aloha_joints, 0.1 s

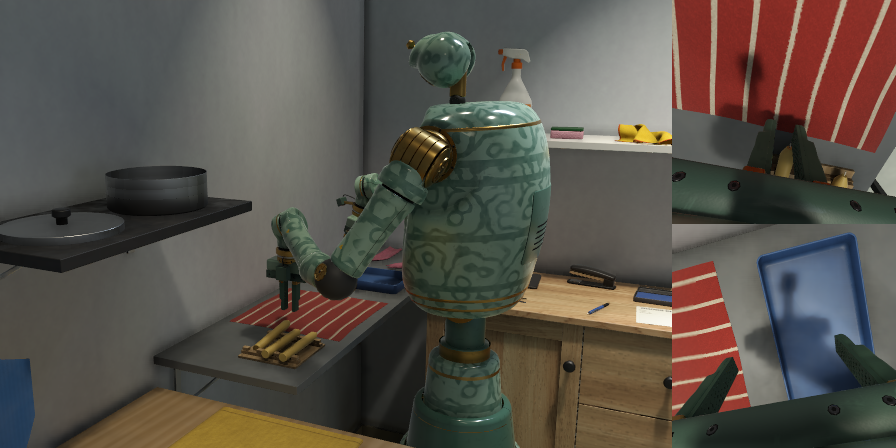R joints 27 44 -38 117 76 -115 83, 425 -255 110, 26 -2 -96, 0 -100 2, 110. L joints 31 16 -40 97 81 -136 4, 421 129 60, 1 0 -100, -100 -1 -1, 20. Torso joints 419. Base. Camera -454 1641 652, 43 -88 -21, -90 -44 0
[0.535, 0.283, -0.701, 1.698, 1.407, -2.368, 0.072, 0.18, 0.478, 0.760, -0.665, 2.044, 1.332, -2.010, 1.454, 1.00, 0.419, 0.000, 0.000, 0.000]

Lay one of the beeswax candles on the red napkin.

[0.509, 0.336, -0.673, 1.754, 1.416, -2.344, 0.043, 0.28, 0.478, 0.760, -0.666, 2.045, 1.332, -2.011, 1.455, 1.00, 0.419, 0.000, 0.000, 0.000]
